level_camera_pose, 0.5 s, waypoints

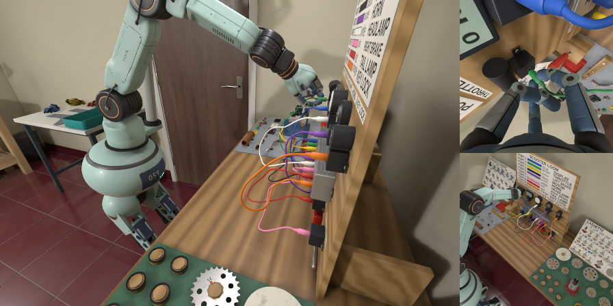R 293 180 688, 76 61 21, -56 47 69, 18, tips 0 28 102, 11 3 143, -12 1 144. Base. Camera 1305, -2 48 88, 100 4 0
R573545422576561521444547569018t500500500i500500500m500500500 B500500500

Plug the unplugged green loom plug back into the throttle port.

R574545421579556524446544572003i483496491m518498491
